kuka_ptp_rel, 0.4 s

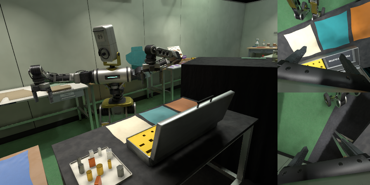R joints 94 97 -70 113 100 -112 35, 291 -456 202, 0 0 -100, 30 96 0, 110. L joints 154 67 -119 121 125 -104 52, 299 280 282, 0 0 -100, 0 100 0, 110. Torso joints 358. Base. Camera 1365 137 557, -95 5 -31, 7 100 -6

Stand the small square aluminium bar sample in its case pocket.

R: PTP_REL {A1 0.03, A2 0.11, A3 0.04, A4 0.09, A5 0.04, A6 -0.01, A7 -0.01}
L: PTP_REL {A1 0.10, A2 0.07, A3 0.04, A4 0.10, A5 0.05, A6 -0.05, A7 0.07}
SET_base({forward 15.0, left 0.0, turn_left 0.00})
